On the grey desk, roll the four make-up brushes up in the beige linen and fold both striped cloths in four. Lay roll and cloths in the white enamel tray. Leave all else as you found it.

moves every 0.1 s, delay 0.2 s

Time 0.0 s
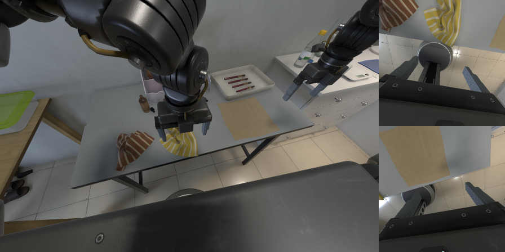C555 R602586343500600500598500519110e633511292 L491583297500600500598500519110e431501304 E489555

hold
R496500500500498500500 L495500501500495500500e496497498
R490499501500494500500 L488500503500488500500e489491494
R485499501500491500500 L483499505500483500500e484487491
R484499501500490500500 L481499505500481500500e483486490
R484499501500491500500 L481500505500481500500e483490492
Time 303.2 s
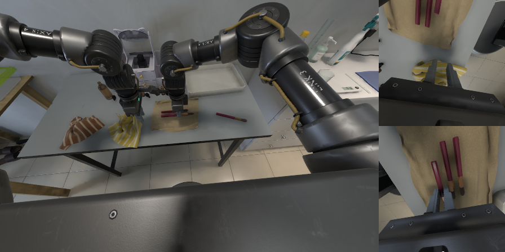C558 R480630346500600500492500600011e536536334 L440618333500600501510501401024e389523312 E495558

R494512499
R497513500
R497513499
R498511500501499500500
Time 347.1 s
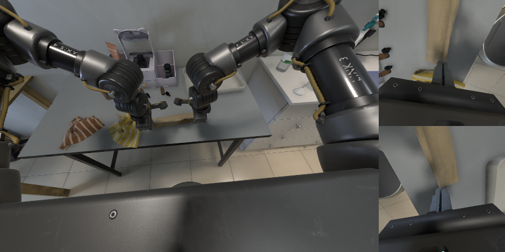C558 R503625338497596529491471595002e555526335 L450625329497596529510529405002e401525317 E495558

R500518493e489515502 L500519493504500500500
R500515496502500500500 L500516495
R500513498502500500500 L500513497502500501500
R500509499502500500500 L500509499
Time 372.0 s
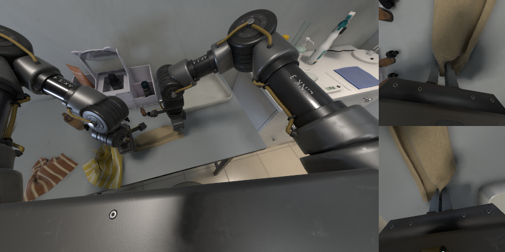C558 R479639331500600500467500594004e532539333 L428638311489594531531533411014e392538317 E495558

L499501503
R499501500
hold
L499501500500500500497
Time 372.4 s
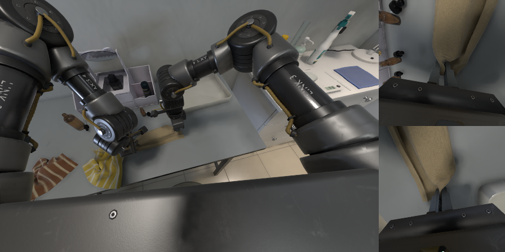C558 R479639331500600500467500594004e531539333 L428638312486591539529541414010e416528322 E495558

Le496504500
L500501500500500500503
hold
hold
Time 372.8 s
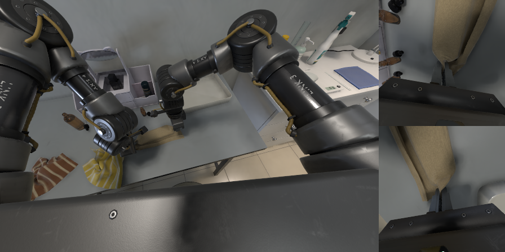C558 R479639331500600500467500594004e532539333 L428638312486591539529541414005e416528322 E495558

L500501500500500500495
hold
hold
hold
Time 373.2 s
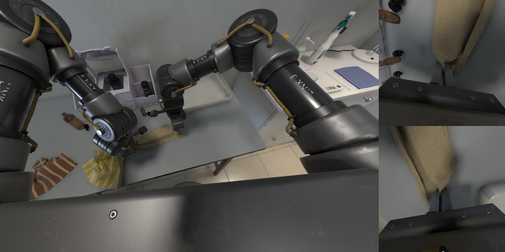C558 R479639331500600500467500594004e532539333 L428638312487591539530541414006e415529322 E495558

hold
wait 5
R500500500 L500501500495500499500e468503495
R500499500 L500501500491500497500e443505488
L498500501489500496500e433507482
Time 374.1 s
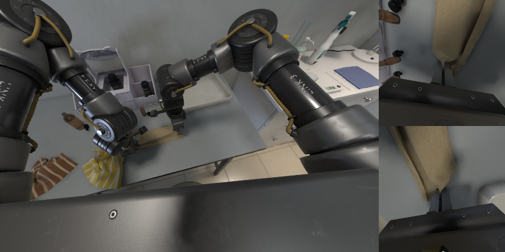C558 R479639331500600500467500594004e532539333 L429638312487591539530541414004e415529322 E495558

R499498500 L498500500489500496500e445509482
R500496500 L500498500488500496500e455510482
R501496500 L501497500488500496500e462510483
R501497500 L501497500489500496500
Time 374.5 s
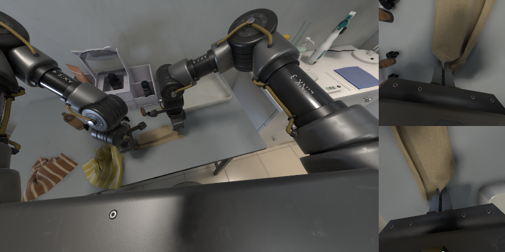C558 R479638331500600500467500594004e533538333 L429638312491596527531528409004e394531316 E495558

R500496500 L500496499490500496500
R500495500 L500495500492500497500
R501495500 L500495500494500498500
R501494499 L500495500496500499500
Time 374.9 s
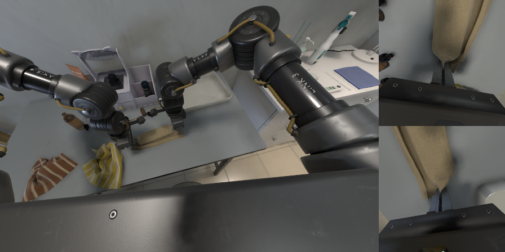C558 R479637331500600500467500594004e533537333 L429637312496599511532512406004e382533310 E495558

R501494499 L500494500497500499500
R500492499 L500493500497500499500
R501492499 L500492500496500499500
R501491499 L499492500496500499500
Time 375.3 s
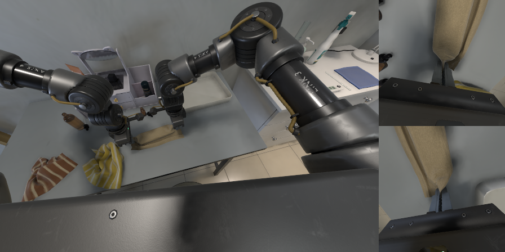C558 R479635330500600500467500594004e533536333 L428634312499600505532505405004e379531308 E495558

R501492499 L499492500496500499500
R501494499 L500495500
hold
hold
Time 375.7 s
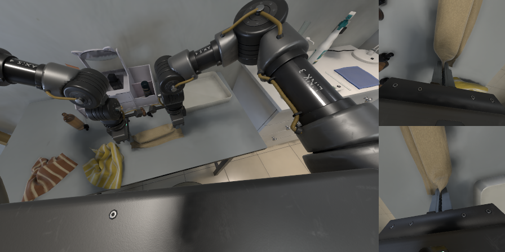C558 R480631330500600500467500594004e534533332 L428631312500600499532499405004e377529306 E495558

hold
R501494501 L501494500
R503488501 L503488501
R506485502e507486499 L505485502
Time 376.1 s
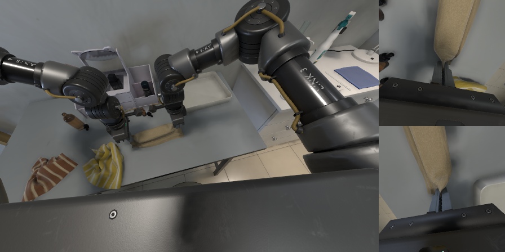C558 R480631330500600500467500595004e534533332 L428631312500600499532499405004e377529306 E495558

R508486502e508486499 L507486503
R509487503 L508487504
R509488503 L509488505
R510490504 L510489505
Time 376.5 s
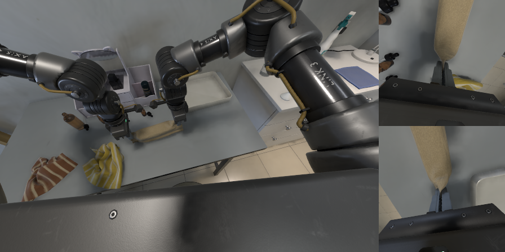C558 R482625331500600500467500594004e536528332 L430625313500600499532499405004e378525306 E495558

R511490505 L511490506
R513492505 L512492506
R515493506 L514493507
R518493508500501500500 L517493509
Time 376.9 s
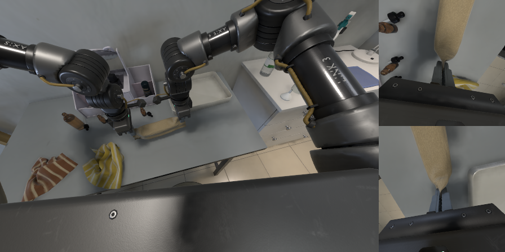C558 R486621333500600500467500595004e541525332 L434621315500600499532499405004e382521307 E495558

R520493509 L520493511
R523494511 L523494511
R525494512 L525494512e523493509
R527494514 L526495514
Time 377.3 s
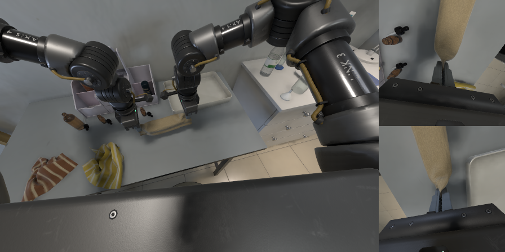C558 R494618336500600500468500595004e548523333 L442618319500600498532498405004e388519310 E495558

R528495515 L528495515
R529495515e525493498 L529495516
R529495516 L529495516
R528495517 L528496517
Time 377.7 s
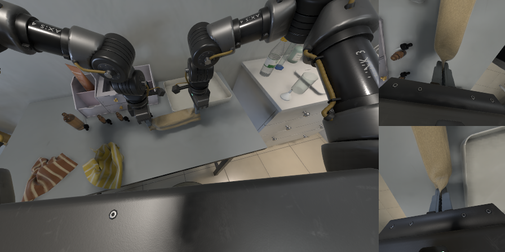C558 R504616342500600500468500595004e558521333 L452616325500600498532498405004e398517314 E495558

R527496517500501500500 L526496517
R525497517 L525497518
R524497517 L523497517501501500500
R521497517 L521498517
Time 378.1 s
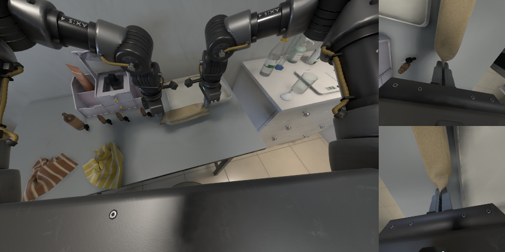C558 R516614348500600500469500595004e568519332 L463615332500600498532498405004e409518317 E495558

R519497517 L519497517e521498502
R516498518502500500500 L516498518501500500500e520499502
R514499519504500501500 L514498520503500500500e520498501
R513499521505500501500 L513499522504500501500e520501502
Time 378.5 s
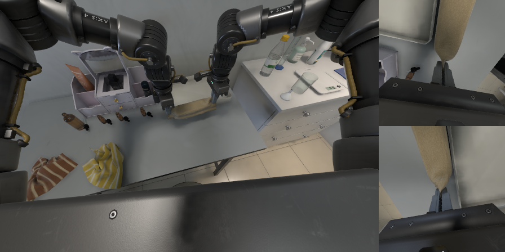C558 R524613355500600500469500595004e575519331 L472613339500600499531499405004e419518319 E495558

R513499522504500501500 L513499523505500501500e520501501
R513498525504500501500 L512499524504500501500
R511499526504500501500 L511499525504500501500
R510499526505500501500e502500500 L510499526504500501500
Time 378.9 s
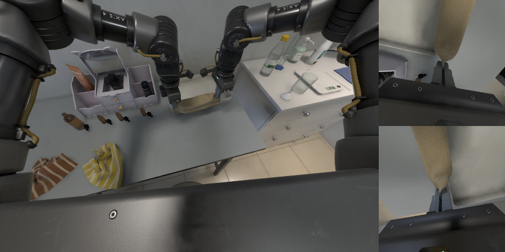C558 R530613364498600505469495595004e578519331 L477613348499600504531504405004e427518320 E495558

R509499526504500501500e501500500 L509500526505500501500
R507498526504500502500e500502501 L507499526505500501500
R505499525504500501500e498505502 L505500525504500502500
R502499525505500501500e496504502 L502500525504500502500
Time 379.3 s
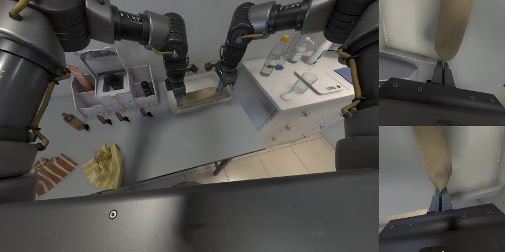C558 R534612375496599511469489594004e580520331 L481613359497599510531510405004e435519320 E495558

R500500524505500501500e495503502 L501500524504500501500
R498500523506500502500 L498500523506500501500
R497501522507501502500 L497501522507500502500
R496502522507500502500 L497503522507500502500
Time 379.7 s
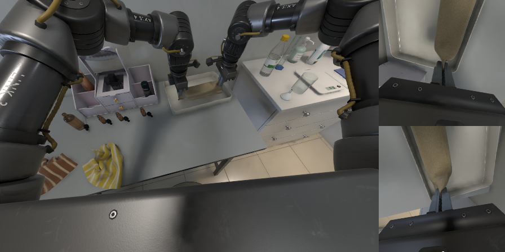C558 R534612385495598517469483593004e578522331 L482613369495599515531516406004e442521320 E495558

R497503522507500503500 L497503522507500502500
R496505522507500503500 L496505522508500502500e506512503
R496506522508500502500 L496506522508500503500e505516503
R496506523508500502500 L496507522507500503500e507515502
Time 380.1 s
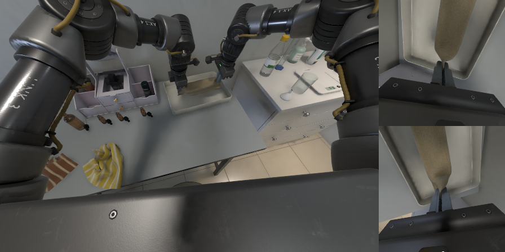C558 R533614394491596526470473592004e577524332 L480614378492597524530526408004e445524320 E495558

R496506521507500502500 L496506520507500502500e505512502
R498504513504500502500 L498504513505500501500e503509502
R499501505
hold
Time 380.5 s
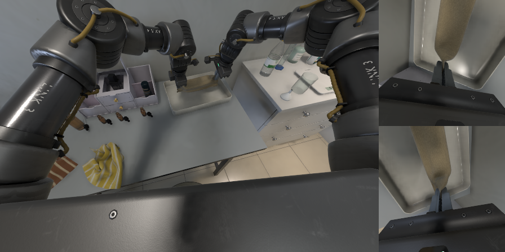C558 R531616403489593535471464588004e576528334 L479617386489594534529535411004e447529321 E495558

hold
hold
hold
hold
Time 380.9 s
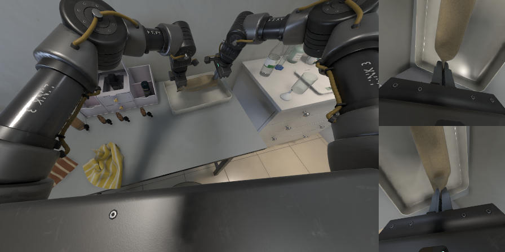C558 R531616404488593535471463588004e576529334 L479617387489593535529536412004e447531322 E495558

R500499499
hold
hold
hold
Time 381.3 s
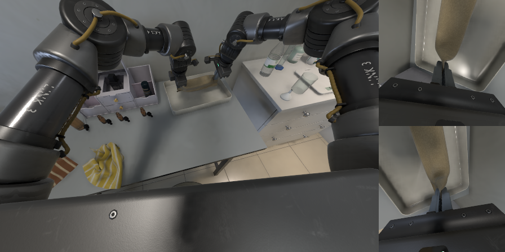C558 R531616403488593535471463588004e576529334 L479617387489593534529536411004e447531322 E495558

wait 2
R500505499501500500500 L500504500501500501500
R500509499502500500500 L500509500
R500512499502500501500 L500513499502500501500
R500511500502500501500 L500512499
R500511499 L500511498502500500500
